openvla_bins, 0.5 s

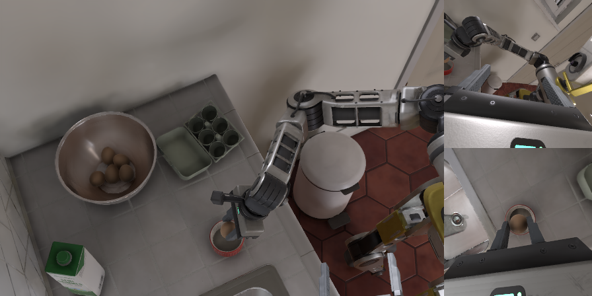R 18 188 1287, -38 47 80, -17 -88 44, 36. L 244 213 978, 10 -73 67, 90 -22 -38, 110. Camera 1345, -2 -45 -89

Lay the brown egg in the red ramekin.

124 144 159 128 128 128 81 128 128 128 128 128 128 255
